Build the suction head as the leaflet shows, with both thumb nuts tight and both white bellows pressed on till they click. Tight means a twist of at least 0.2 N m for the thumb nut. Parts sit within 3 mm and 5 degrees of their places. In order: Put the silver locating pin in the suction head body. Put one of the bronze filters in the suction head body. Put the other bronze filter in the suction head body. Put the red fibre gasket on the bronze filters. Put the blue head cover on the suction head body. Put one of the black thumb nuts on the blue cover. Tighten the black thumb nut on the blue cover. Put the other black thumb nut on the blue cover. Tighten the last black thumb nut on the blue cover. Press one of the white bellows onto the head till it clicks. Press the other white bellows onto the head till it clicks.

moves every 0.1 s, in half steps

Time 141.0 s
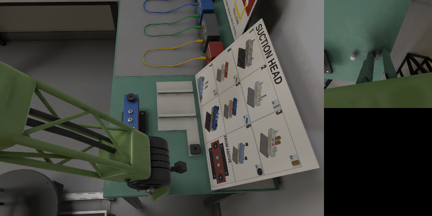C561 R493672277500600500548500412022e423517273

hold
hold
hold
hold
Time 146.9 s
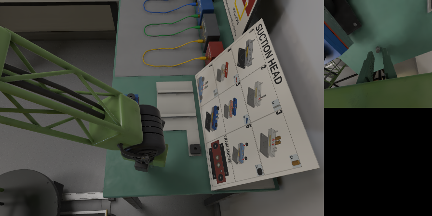C561 R490665291500600500598500481022e416513280

hold
R498514501
R498528501
R500534500
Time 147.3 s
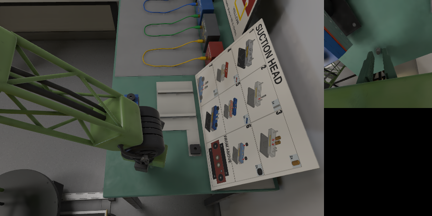C561 R490668291500600500598500480022e418514280

R500530500
R500518500
hold
hold
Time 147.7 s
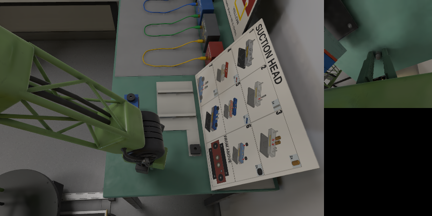C561 R490672291500600500598500480022e421516281

R500500500500500500478
hold
hold
hold
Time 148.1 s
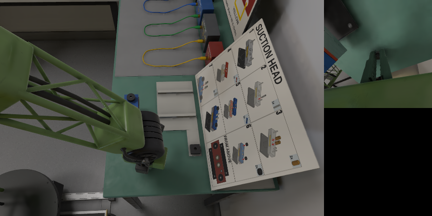C561 R490672291500600500598500480009e421516281

hold
hold
R500498500
R500486500
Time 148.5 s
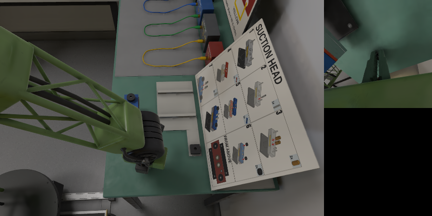C561 R490672291500600500598500481007e421516281

R500470500
R498442507500498500500
R493420518
R487410532500498500500
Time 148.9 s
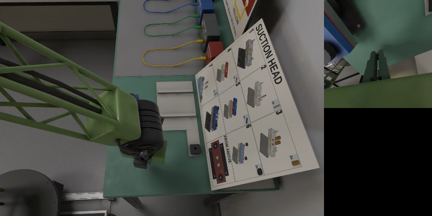C561 R489660293500600500598499481007e412510281

R483410548501496502500
R475422566500496503500
R470440580
R469460591500496500500
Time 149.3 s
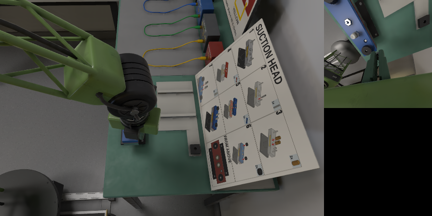C561 R484643307500600499599500483007e400503286

R467478593
R472502579
R479518558501498502500
R488524534
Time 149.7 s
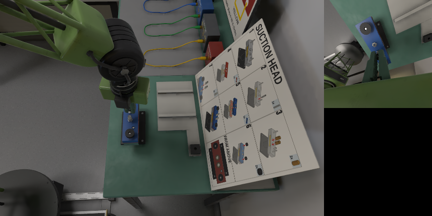C561 R478642324500600499599500486007e396503294

R495522516
R498514507
hold
hold
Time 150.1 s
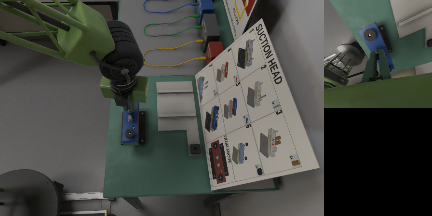C561 R477645326499600500599500486009e397504296

hold
R500504500500500497500
R500510500
R500512500
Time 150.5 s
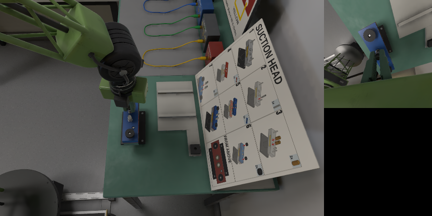C561 R477646326501600500599499486010e397504296

R500514500
R500514500
R500514500
R500514500
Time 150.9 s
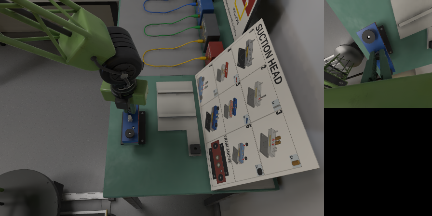C561 R477648326501600500599499486010e399505296

R500516500
hold
hold
R499512498
R499506498
R500500500
R500496500
R500494500
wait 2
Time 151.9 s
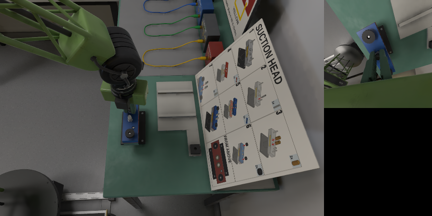C561 R477648326501600500599499486010e399505296

R500494500500498500533
hold
hold
hold
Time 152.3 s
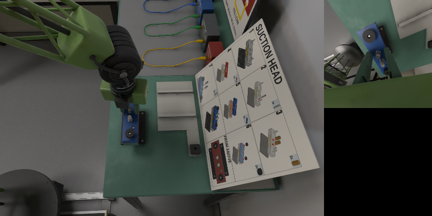C561 R477648326501600500599499487032e398504296

hold
hold
R500494500
R499482498
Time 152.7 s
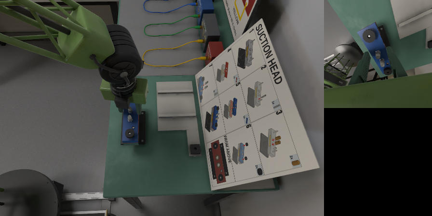C561 R477647326501600500599499487043e398504296

R499468498
R500454500
R501438502
R500420500
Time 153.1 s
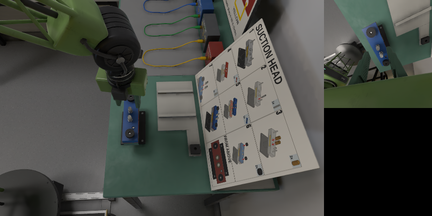C561 R477635326501600500599499487043e392501294

R500410500
R500412500
R500428500
R500452500
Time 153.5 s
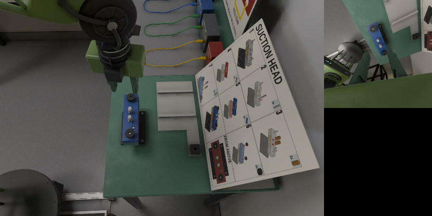C561 R477617326501600500599499487043e383496290

R500474500
hold
hold
hold
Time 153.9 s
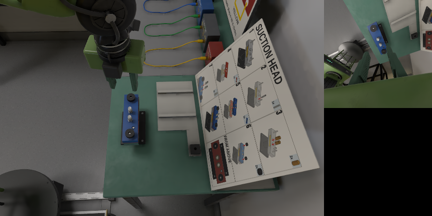C561 R477615326501600500599499487043e382496290

hold
hold
hold
hold
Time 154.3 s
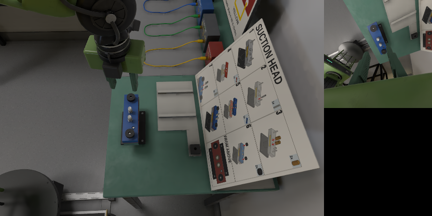C561 R477615326501600500599499487043e382496290

hold
hold
hold
hold
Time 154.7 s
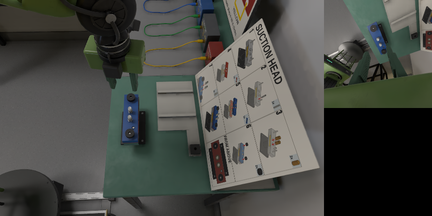C561 R477615326501600500599499487043e382496290

done
